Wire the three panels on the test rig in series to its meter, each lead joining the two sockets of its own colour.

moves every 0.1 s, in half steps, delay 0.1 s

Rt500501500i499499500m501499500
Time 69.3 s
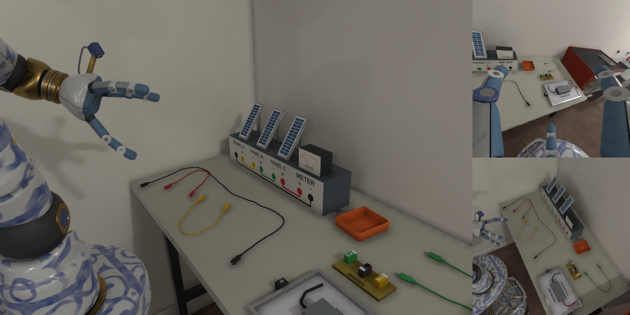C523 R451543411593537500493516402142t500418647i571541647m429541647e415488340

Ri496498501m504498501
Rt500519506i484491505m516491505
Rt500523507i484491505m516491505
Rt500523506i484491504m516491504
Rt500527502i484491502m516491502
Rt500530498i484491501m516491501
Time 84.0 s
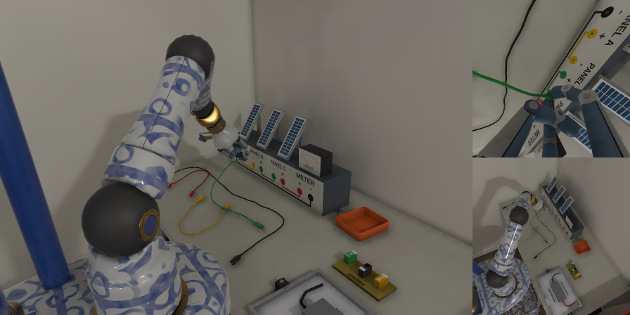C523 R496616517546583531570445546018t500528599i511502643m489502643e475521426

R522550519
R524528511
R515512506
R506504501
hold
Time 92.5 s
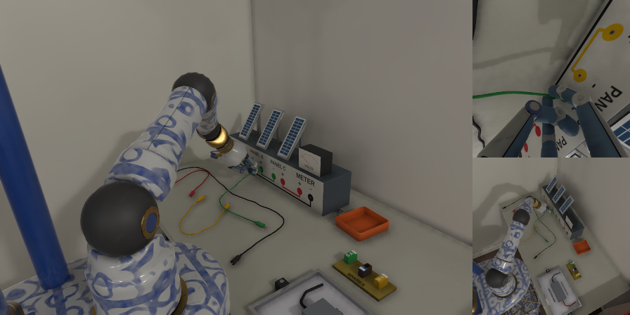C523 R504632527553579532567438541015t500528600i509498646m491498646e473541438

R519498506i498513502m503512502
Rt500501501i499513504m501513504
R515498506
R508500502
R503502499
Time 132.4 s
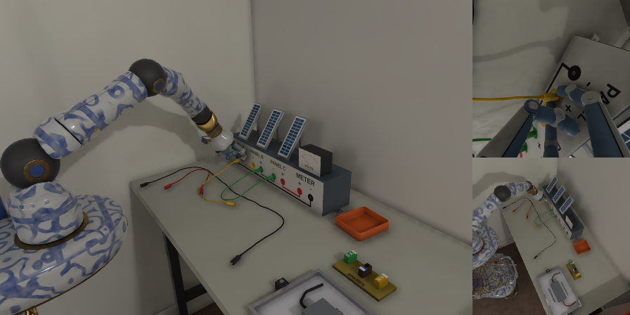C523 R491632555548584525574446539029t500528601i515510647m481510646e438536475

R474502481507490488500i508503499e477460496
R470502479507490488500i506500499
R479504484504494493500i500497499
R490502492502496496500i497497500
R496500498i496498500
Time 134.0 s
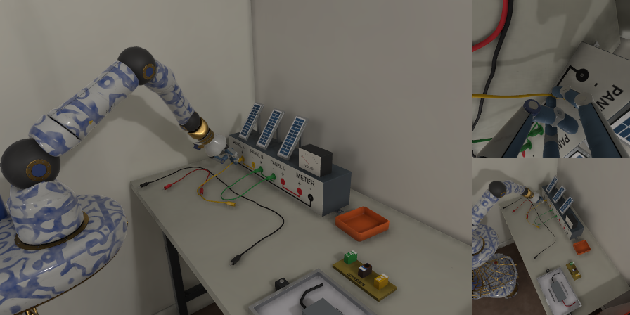C523 R485633551553579533567438542017t500528603i510505648m491505648e433529475

Rt500500497i489497495m510496494
Ri487497493m512496493
Ri487498493m513496493
hold
R504498505
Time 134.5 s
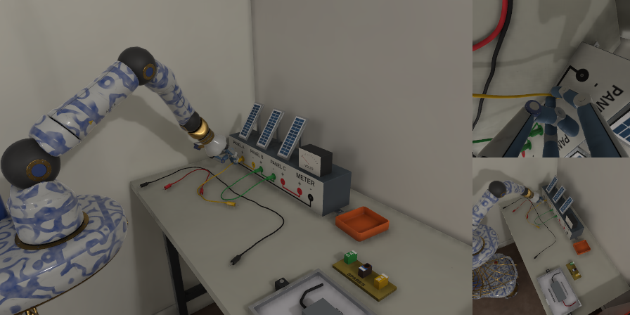C523 R486633551552579533567438542016t500528600i509504648m491504648e433529475

R509496509
R515496510
R519496511t500500502i497504500m504505500
R520496509i496510501m506511500
R522496510i497512502m504512501
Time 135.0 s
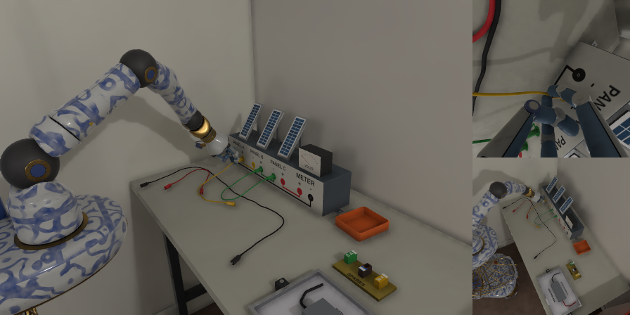C523 R487632553552579532567439542016t500528601i509497645m491496645e434530475

R522496510t500500498i499513502m502513502
R522496510i501514504m500514504
Rt500499498i503516505m498515505
R515500506
R508502502
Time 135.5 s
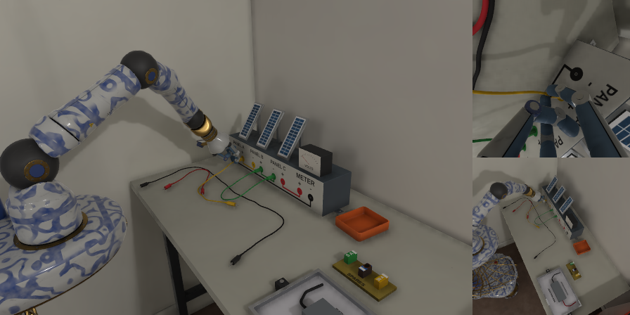C523 R488632553552579532567439542017t500528599i509495645m491494644e435531475

R501502498
R496504495
R492504493t500501502i496510501m504512501
Rt500501503i494510500m505511501
R502500501t500501502i491508498m507510499
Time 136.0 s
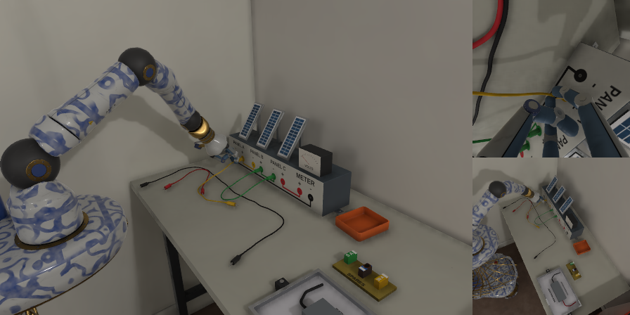C523 R486633552552579533567438542017t500528600i509505648m491505648e433529475

Rt500500499i489506497m509508498
Rt500499497i488504495m511506496
R506498501i500508499m500509499
Ri503510499m497510499
Ri503509499
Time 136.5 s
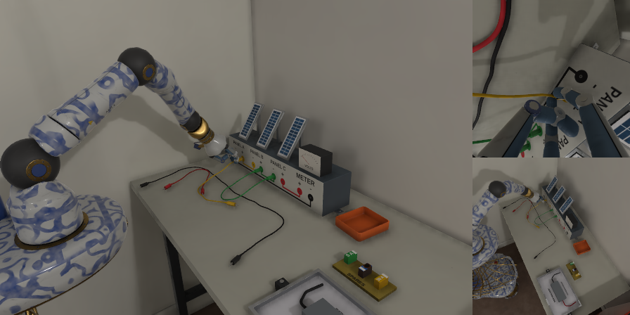C523 R485633552552579533567438542019t500527599i509508647m490507647e433529475

Rt500500501i505508500m495509500
Rt500501502i509507502m491510502
Ri513505504m487510505
Rt500501502i508499503m491502504
Rt500500502i502495500m498495501
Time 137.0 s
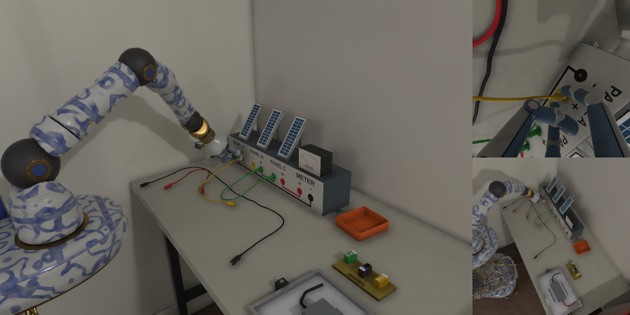C523 R486633552552579533567438542038t500528601i520517649m480518649e433529475

Ri497495498m503493498
Rt500500501i496496498m505494497
Ri498498498
hold
hold
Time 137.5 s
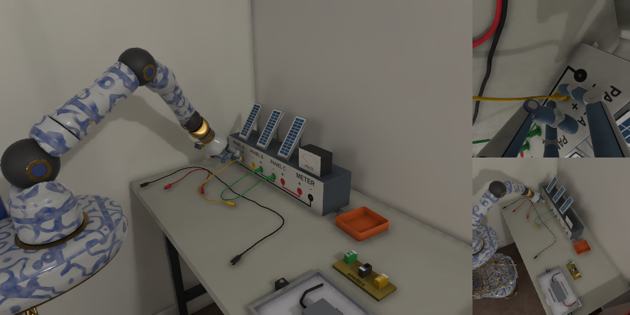C523 R486633552553579533567438542031t500528603i518511647m482511647e433529475

R498498499
R496498498
R496498498
R496500498
R498500499
hold
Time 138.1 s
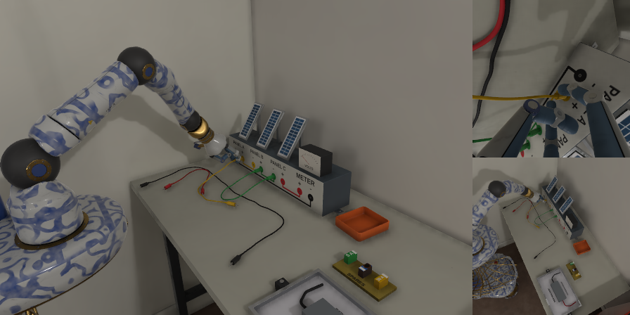C523 R485633552553579533567438542031t500528603i518511646m482510647e433529475

hold
hold
Ri494496501m507496501
hold
Ri494496501m507496500
Ri492496499m507496498
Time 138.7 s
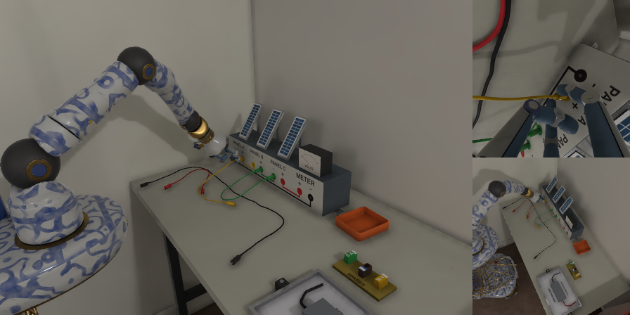C523 R485633552553579533567438542026t500528603i515509648m486508648e433529475

hold
Ri495497499
Ri495497498m506497498
Ri493496497m508496497
Ri491495496m510495496
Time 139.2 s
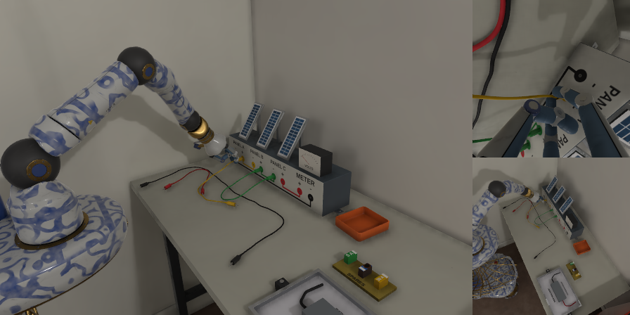C523 R485633552553579533567438542018t500528603i509505648m490505648e433529475

Rt500500497i488495495m512495495
Rt500499497i487495494m513496494
Ri486496493m514496493
hold
R505500503
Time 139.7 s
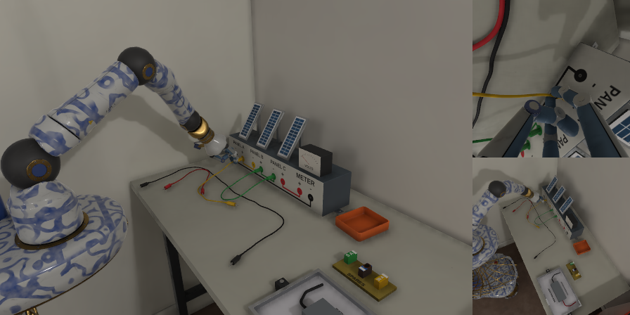C523 R486633552553579533567438542015t500527600i509503648m492503648e433529475

R511500506
R517498507
R519498508t500501502i497505499m503506499
R520498509500500500500i496511499m503512499
R522498510i497512500m501513501
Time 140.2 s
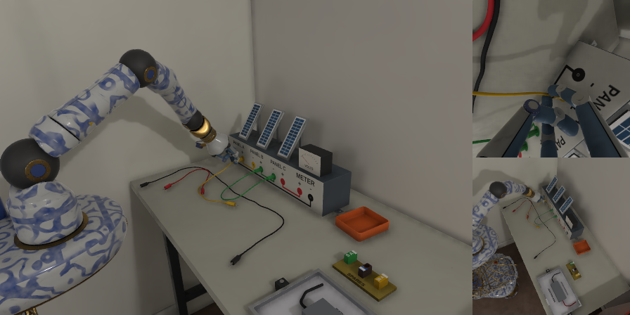C523 R487632553552579532567439542015t500528601i509497646m492496645e434530475

R522496510t500500498i498513501m499515502
R520498509i499513503m498515505
Rt500499498m500514504
hold
hold
hold
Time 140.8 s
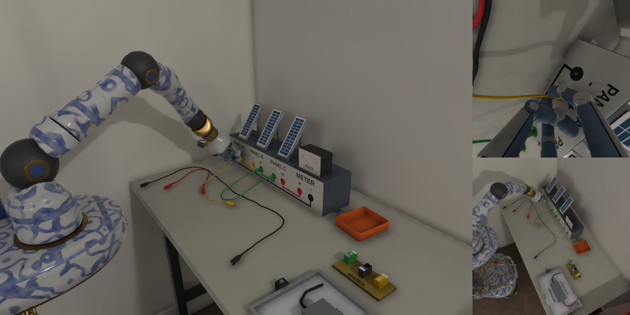C523 R489632554552579532567439542015t500527599i508498644m490497644e435532475

R515498506
R508500502
R499502497
R493504496
R489502494i498504502m504505502
Rt500500499i496503501m507503500
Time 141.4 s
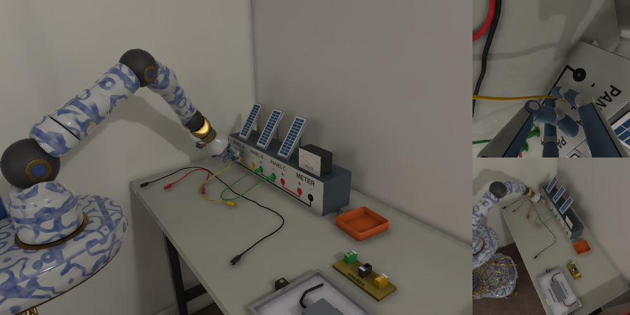C523 R487633552552579532567439542017t500527599i509505647m489505647e434530475

R500500500i494500500m510501499
R500500500i492498498m512499497
Rt500500501i491497496m513498495
Ri502503499m501504498
Rt500501502i506505500m495507500
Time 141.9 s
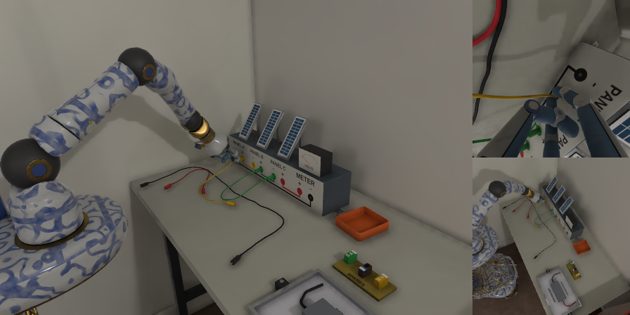C523 R486633552552579532567438541016t500527599i509505649m491505649e433529475

Rt500501502m495507500
Rt500501502i506505499m495506499
Ri504502501m493505500
Rt500499499i502500501m491505501
Rt500499498m494501502
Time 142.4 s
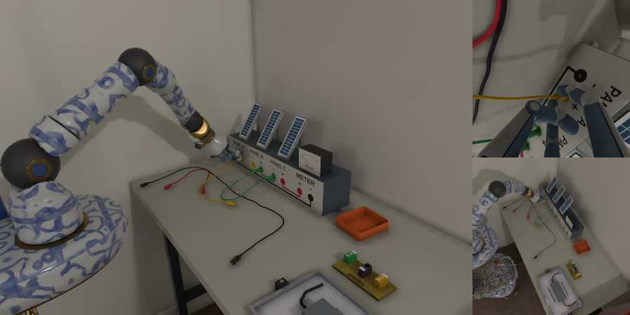C523 R486633552552579533567438542029t500528602i516511649m484512648e433529475

Ri500499499m499498500
Ri501500498m502497499
Ri502500498m502498498
hold
Rt500500501i501500499
Rt500501502
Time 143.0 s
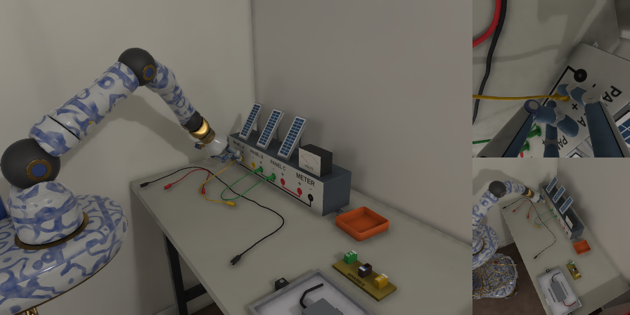C523 R486633552552579533567438542030t500527600i518510647m482511647e433529475

R500498500t500501502
R495486497t500501502
R487476491
R470472477500502500500
R452476458500508500500e473452483
R444486426499522497500e467448482
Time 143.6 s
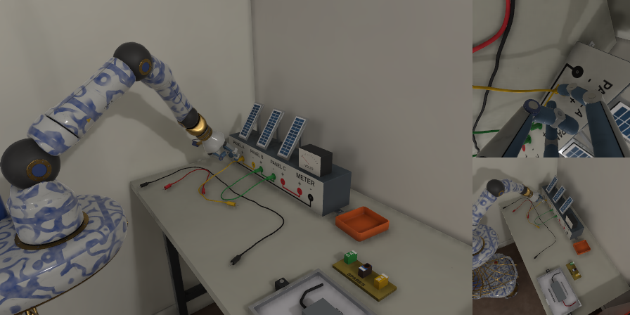C523 R483629550553579532567438541031t500529602i518510647m482511647e430524474

R446496398499538497500
R469500378499556497500
R494502369499570497500
R515504372497576496500
R529504379497576496500
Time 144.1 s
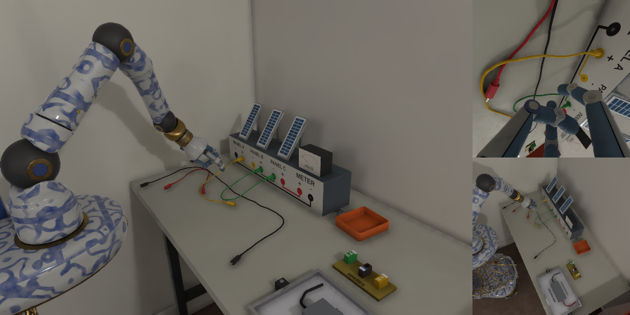C523 R474627522563577510576436511031t500529602i518510647m482511647e423513469

R534502387497572496500
R534502400496566498500
R527510426496550498500
R517518452496532498500
R507524479498514499500
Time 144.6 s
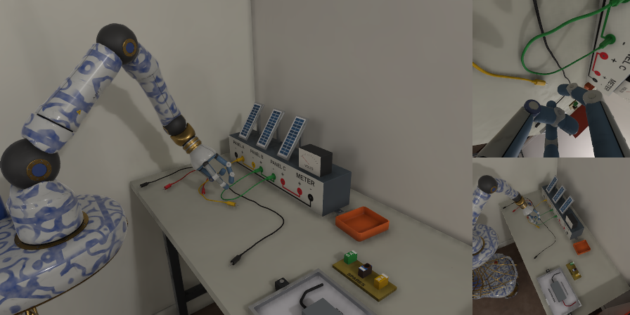C523 R482628493560575472567434467031t500529602i518510647m482511647e426515468

R502526492
R501516498
R500506500
hold
hold
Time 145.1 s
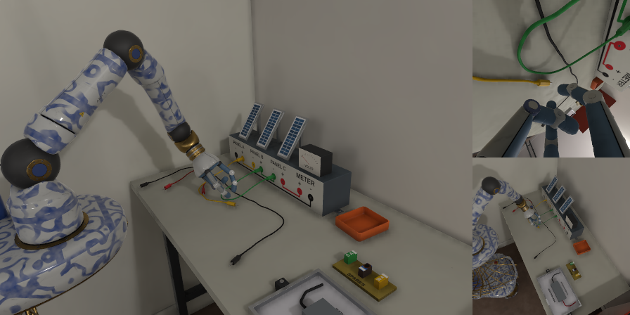C523 R483632490558574467565433464031t500529602i518510647m482511647e428518470

R496508500
R493516501500498500500
R493526501e507516508
R494532499500498500500e510522510
R496530498500498500500
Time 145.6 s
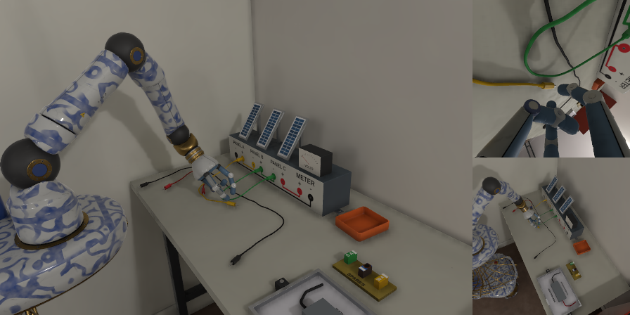C523 R482636490559574468565433464031t500529602i518510647m482511647e429520472

R497524501
R497514501
R500508500
R501504498
hold
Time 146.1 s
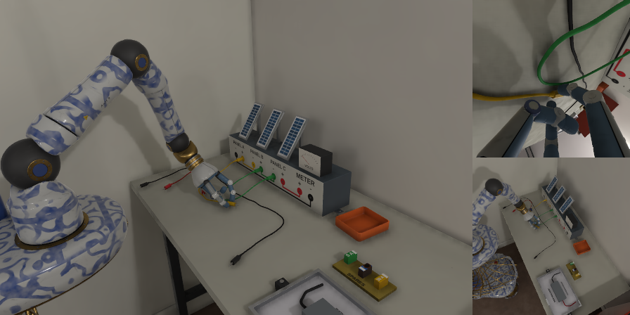C523 R481641490559574468566433465031t500529602i518510647m482511647e430524474

hold
hold
Ri494496501m508495500
Ri486492493m514492493
Rm514492493
Ri486492492m513491492
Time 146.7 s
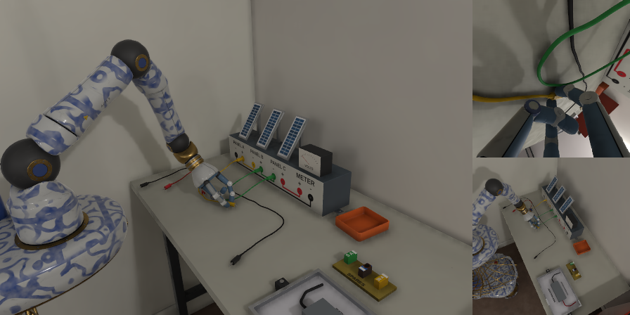C523 R481641490559574468566433465022t500529602i512506646m488507646e430524474

Ri486494492m514493492
Ri485496491
Ri485497492m514495492
Rt500499498m514496492
Rt500499497
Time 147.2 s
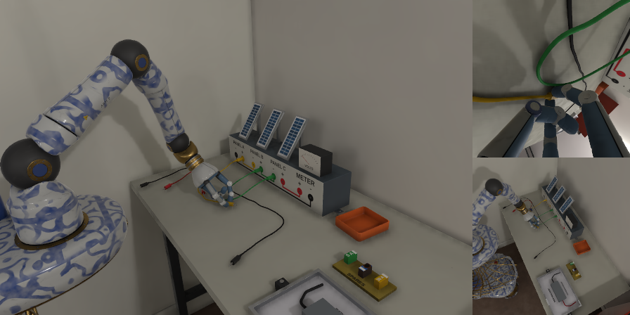C523 R481641490559574468565433465019t500529602i511503644m488504645e430524474

hold
hold
hold
R497494501
R497482501
R500454500
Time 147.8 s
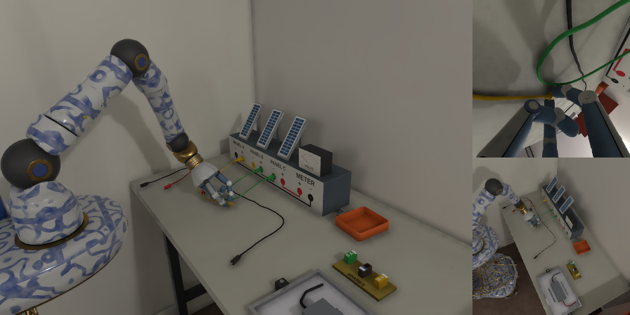C523 R481640490559574468566433465018t500528599i511503644m488503644e430524474

R502428501500498500500
R501408507500494500500
R504400518500488500500
R509416537500472500500
R516440559500454500500
